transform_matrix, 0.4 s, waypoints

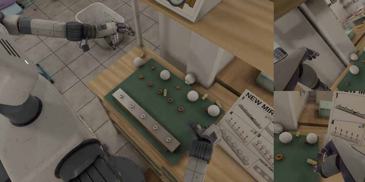R 507 -246 85, 15 46 -87, 95 -30 0, 12, tips 15 28 124, 15 65 126, 6 44 74, -10 40 66, -21 39 59. L 505 258 304, 45 -23 -86, -77 38 -51, 96, tips 15 12 123, 21 -106 124, 4 -106 125, -13 -107 122, -28 -104 102. Base. Camera 135 -373 1022, 27 45 -85, 74 -67 -12
right matrix: 0.264 0.952 0.152 0.507 0.831 -0.305 0.465 -0.246 0.489 0.004 -0.872 0.085; gripper: 0.012; thumb: 0.015 0.028 0.124; index: 0.015 0.065 0.126; middle: 0.006 0.044 0.074; ring: -0.010 0.040 0.066; little: -0.021 0.039 0.059
left matrix: -0.447 -0.771 0.453 0.505 -0.894 0.385 -0.228 0.258 0.002 -0.507 -0.862 0.304; gripper: 0.096; thumb: 0.015 0.012 0.123; index: 0.021 -0.106 0.124; middle: 0.004 -0.106 0.125; ring: -0.013 -0.107 0.122; little: -0.028 -0.104 0.102
base: 0.000 0.000 0.000

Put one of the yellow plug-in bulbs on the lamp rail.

right matrix: 0.281 0.944 0.172 0.516 0.807 -0.330 0.491 -0.262 0.520 0.001 -0.854 0.080; gripper: 0.013; thumb: 0.015 0.027 0.125; index: 0.015 0.067 0.126; middle: 0.006 0.044 0.075; ring: -0.010 0.041 0.065; little: -0.021 0.039 0.060
